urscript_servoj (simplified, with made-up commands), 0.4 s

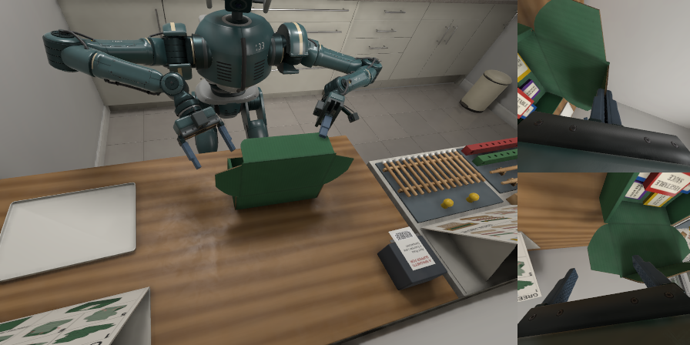R joints 123 62 -116 131 -127 45 -115, 494 -160 206, 77 36 -53, -42 91 0, 99. L joints 68 69 -65 131 32 -30 -29, 504 148 242, 81 -57 -15, 18 -1 98, 2. Torso joints 243. Base. Camera 957 -220 712, -59 25 -77, 27 96 10
right: servoj([2.1443, 1.0861, -2.0259, 2.2883, -2.2146, 0.7813, -2.0155])
right: rq_move(24)
left: servoj([1.1895, 1.2128, -1.1266, 2.2883, 0.5588, -0.5219, -0.5061])
left: rq_move(250)
set_torso([0.243])
set_base([0.000, 0.000, 0.0000])

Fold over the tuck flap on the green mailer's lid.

right: servoj([2.1472, 1.0853, -2.0254, 2.2868, -2.2103, 0.7825, -2.0176])
left: servoj([0.5918, 1.0870, -0.7521, 2.2443, -0.3149, -0.3180, -0.2055])
left: rq_move(255)
set_torso([0.242])
